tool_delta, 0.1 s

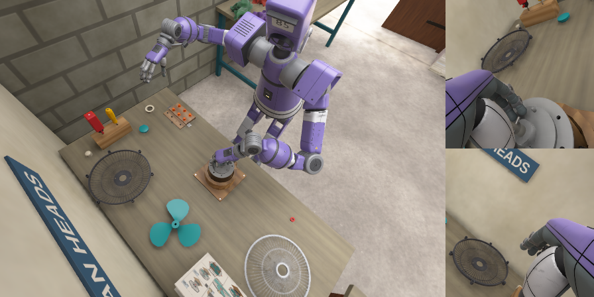R -255 698 775, -19 92 -34, -45 -38 -80, 96, tips 15 -12 123, 21 106 124, 4 106 125, -13 107 122. L 66 888 441, -2 100 -2, 100 2 4, 46, tips 15 -16 124, 24 -77 126, 6 -77 126, -10 -40 65. Base. Camera 1040, 7 86 50, 100 -8 0

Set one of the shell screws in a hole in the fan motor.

R500500499t500500500i500500500r500500500 L499499464500500500501t500500500i500500500m500500500r500500500
